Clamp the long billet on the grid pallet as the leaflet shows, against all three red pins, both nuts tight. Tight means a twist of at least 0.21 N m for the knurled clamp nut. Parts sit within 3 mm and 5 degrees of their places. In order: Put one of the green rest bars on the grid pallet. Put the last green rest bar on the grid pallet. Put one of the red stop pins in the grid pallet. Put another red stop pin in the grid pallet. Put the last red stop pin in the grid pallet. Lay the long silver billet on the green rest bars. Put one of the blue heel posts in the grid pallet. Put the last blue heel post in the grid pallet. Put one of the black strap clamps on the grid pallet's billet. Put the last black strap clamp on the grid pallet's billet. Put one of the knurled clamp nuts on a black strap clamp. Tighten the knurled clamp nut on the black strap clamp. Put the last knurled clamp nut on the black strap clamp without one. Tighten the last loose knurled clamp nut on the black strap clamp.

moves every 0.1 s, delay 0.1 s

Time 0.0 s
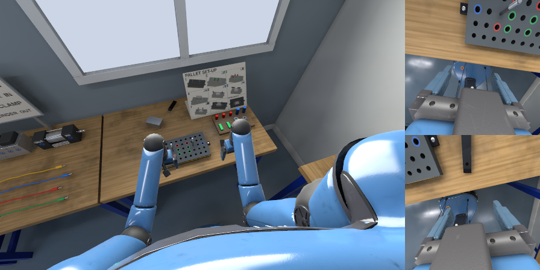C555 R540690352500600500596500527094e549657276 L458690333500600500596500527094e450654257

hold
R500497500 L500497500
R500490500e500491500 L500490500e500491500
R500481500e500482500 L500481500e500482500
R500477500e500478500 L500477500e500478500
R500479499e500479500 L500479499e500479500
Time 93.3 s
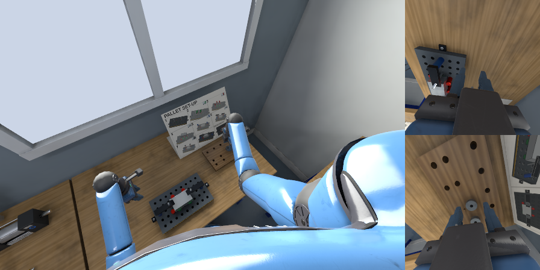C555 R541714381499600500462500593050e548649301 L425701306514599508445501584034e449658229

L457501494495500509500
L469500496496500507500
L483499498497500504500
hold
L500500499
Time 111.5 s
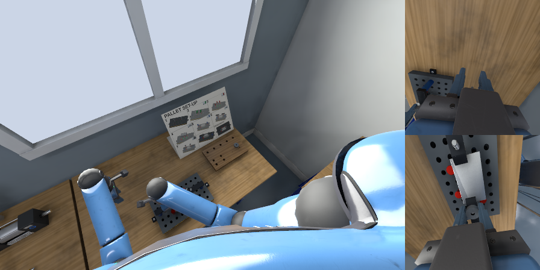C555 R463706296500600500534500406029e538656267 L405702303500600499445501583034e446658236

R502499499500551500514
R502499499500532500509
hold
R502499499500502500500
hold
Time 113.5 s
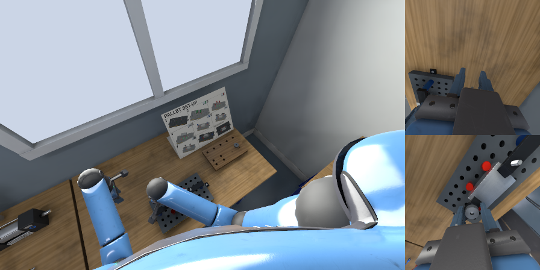C555 R463706296500600500600500498038e537657267 L405702303500600499445501583034e445658236

R500499500500446500500
R500499500500446500500
R500500500500445500500
R500500500500445500500
R500500500500445500500
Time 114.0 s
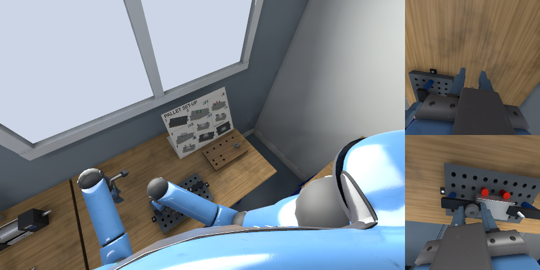C555 R464706296500600500543500590038e538657267 L405702303500600499445501583034e445658236

R500500500500446500500
R500500500500446500500
R500499500500445500500
R500499500500445500500
R500500499500446500500
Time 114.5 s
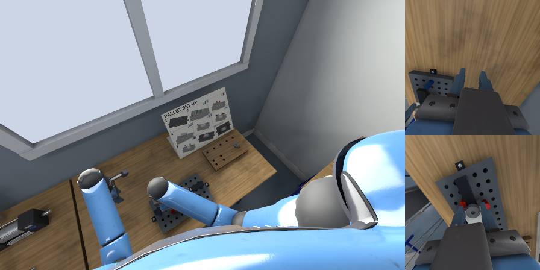C555 R464705296499600500452500588038e538657267 L405702303500600499445501583034e445658236

R500500499500446500500
R500500500500445500500
R500500500500445500500
R500500500500446500500
R500499500500446501500
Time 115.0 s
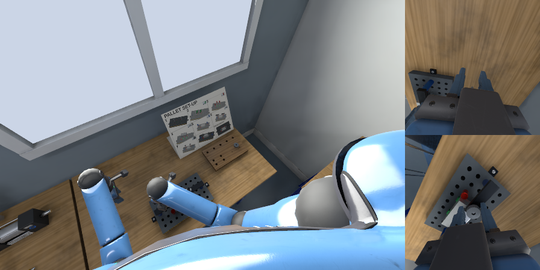C555 R463706296500600499400500503038e537656267 L405702303500600499445501583034e445658236

R501499500500445501500
R501500500500445500500
R500500500500449500500
R500500500500469500500
R500500500500489500500
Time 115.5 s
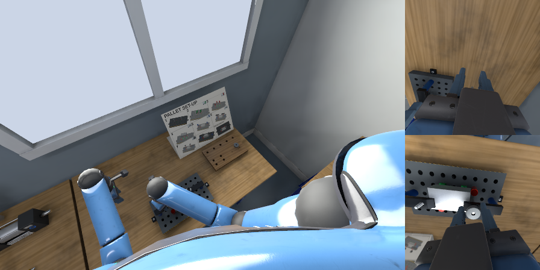C555 R463705296500600499441500419038e537656268 L405702303500600499445501583034e445658236

hold
R500499500500500500462
hold
hold
hold
hold
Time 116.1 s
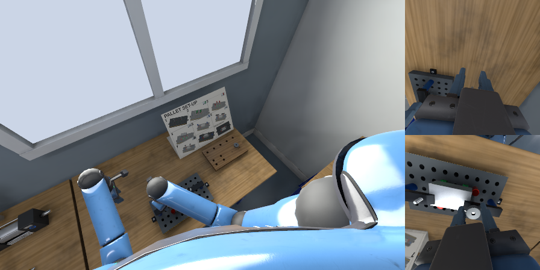C555 R463705296500600499444500417031e537656268 L405702303500600499445501583034e445658236

hold
hold
hold
R500500500501524500500
R500500500501547500500
R501500500500554500500
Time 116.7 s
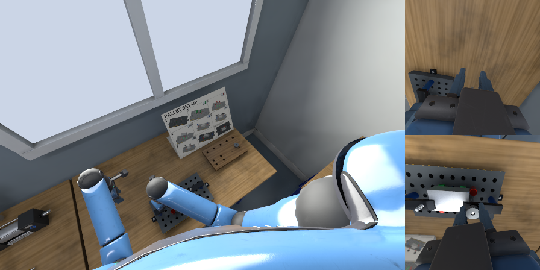C555 R463705296500600500426500433029e537657268 L405702303500600499445501583034e445658236

R501500501500554500500
R501500501500555500500
R502500501500555500500
R502500501500555499500
R502500501500555499500
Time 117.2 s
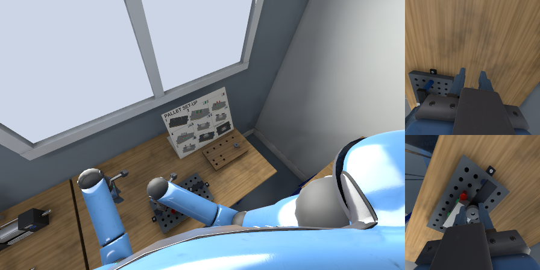C555 R463705296499600500408499540029e538657267 L405702303500600499445501583034e446658236

R502500500500554499500
R502500500500554500500
R503500500500555500500
R503500500500555499500
R503500500500555499500
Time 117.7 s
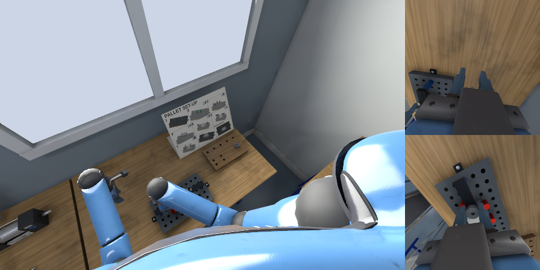C555 R463706296499600500478500598029e538657267 L405702303500600499445501583034e446658236

R503500500500555499500 L501499500
R503500499500555499500
R503500499500555500500
R503500499500554500500
R503499499499554499500
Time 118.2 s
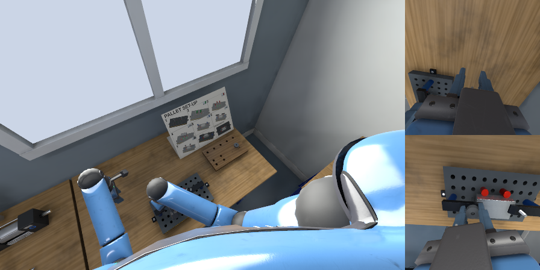C555 R463706296499600501573500568029e538657267 L405702303500600499445501583034e446658236

R503499499499555499500
R502499499500555500500
R502499499500554500500
R502499499500554500500
R502499499500555500500
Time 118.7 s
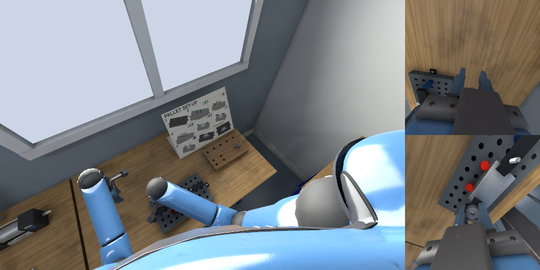C555 R463706296500600500592500462029e537656267 L405702303500600499445501583034e446658236

R502499499500555500500
R502499499500555500500
R502499499500555500500
R501499499500555500500
R501499499500551500514
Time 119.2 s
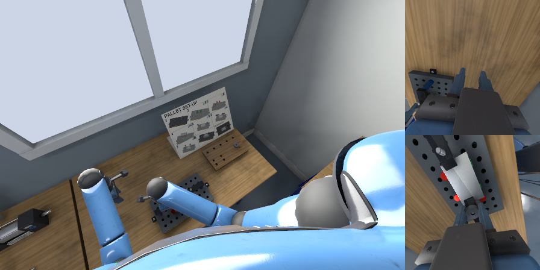C555 R464706296500600500523500403029e538656267 L405702303500600499445501583034e446658236

R501499499500531500509
R501499499500511500500
hold
hold
hold
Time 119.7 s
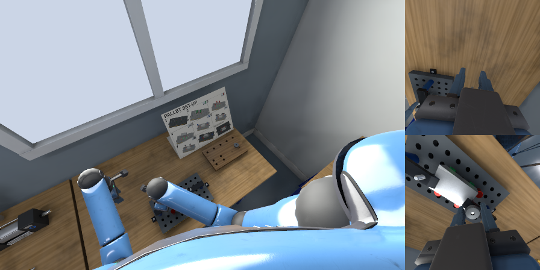C555 R463705296500600500485500401038e537657267 L405702303500600499445501583034e445658236

hold
hold
R500500500500477500500
R500500500500453500500
R501500500500446500500
R501499500500445500500
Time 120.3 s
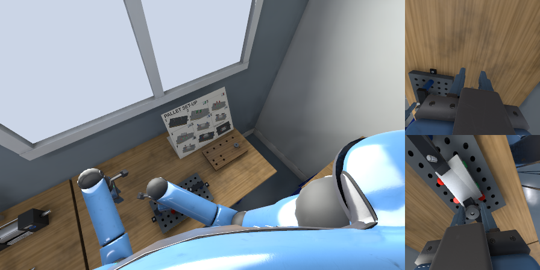C555 R464706296500600500539500408038e537657267 L405702303500600499445501583034e445658236

R500499500500445500500
R500500500500446500500
R500500500500446500500
R500500500500445500500
R500500500500445500500
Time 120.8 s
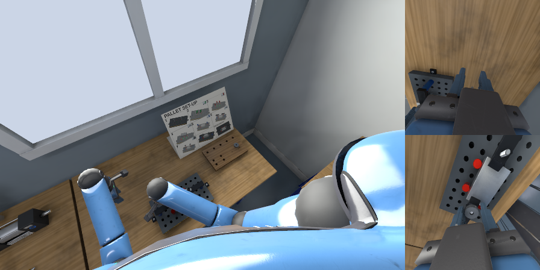C555 R464705296500600500599500487038e538657267 L405702303500600499445501583034e445658236

R500500500500445500500
R500500500500446500500
R500499500500446499500
R500499500500445499500
R500500500500445500500
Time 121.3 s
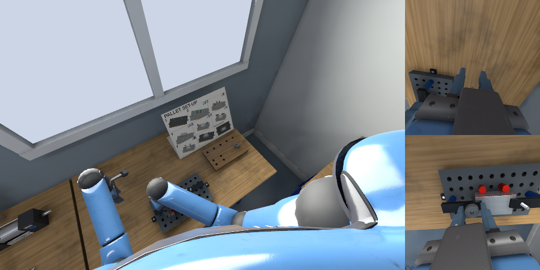C555 R463705296500600501569499572038e537657267 L405702303500600499445501583034e445658236

R500500500500445500500
R500500500500445500500
R500500500500446500500
R500500500500446500500
R500499500500445500500
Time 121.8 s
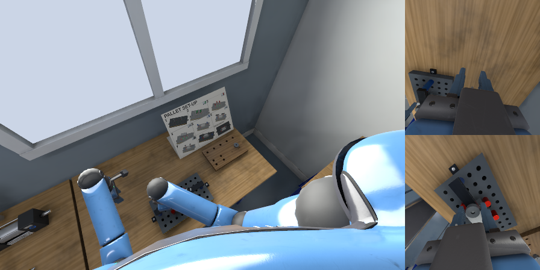C555 R463706296500600500472500596038e538657267 L405702303500600499445501583034e445658236

R500499500500445500500
R500500499500445500500
R500500499500446500500
R500500500500446500500
R500500500500446500500
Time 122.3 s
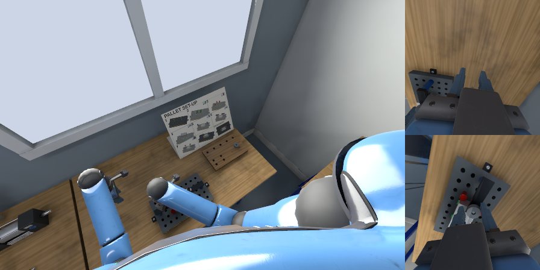C555 R463706296500600500401500514038e537657267 L405702303500600499445501583034e445658236

R501500500500445500500
R501500500500445500500
R500499500500445500500
R500499500500449500500
R500500500500468500500
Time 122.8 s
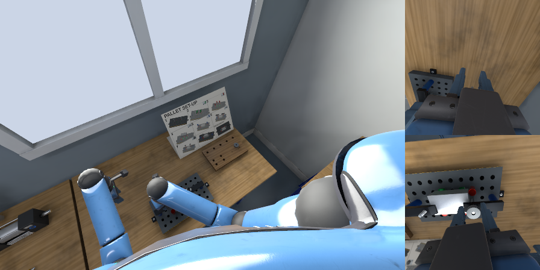C555 R464705296500600500437500423038e537657267 L405702303500600499445501583034e445658236

hold
hold
R500499500500500500462
hold
hold
hold
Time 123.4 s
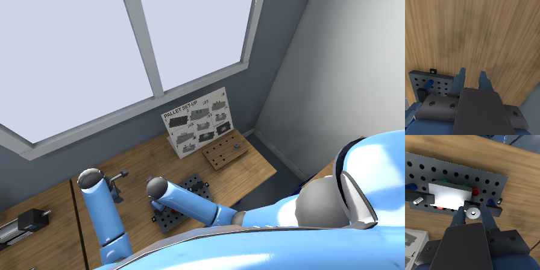C555 R463705296500600500444500417029e537656267 L405702303500600499445501583034e445658236

hold
hold
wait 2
R501500500500524500500
R501500500500547500500
R501500500500554500500
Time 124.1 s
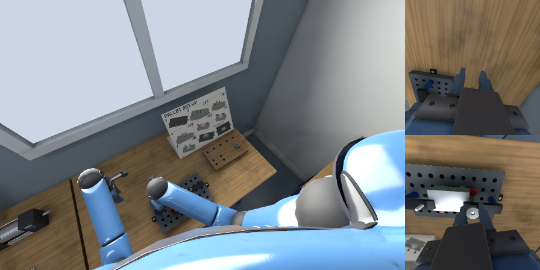C555 R464705296500600500419500441029e538657267 L405702303500600499445501583034e446658236

R501500501500555500500
R501500501500555500500
R501500501500555500500
R502500501500556500500
R502500501500556500500
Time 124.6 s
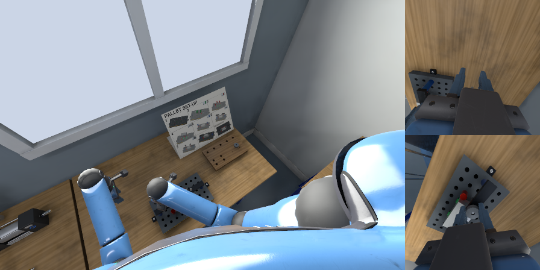C555 R463705296499600500408499539029e538657267 L405702303500600499445501583034e446658236

R503500501500555499500
R503500500500555499500
R503500500500556499500
R503500500500555499500
R503500500500555499500
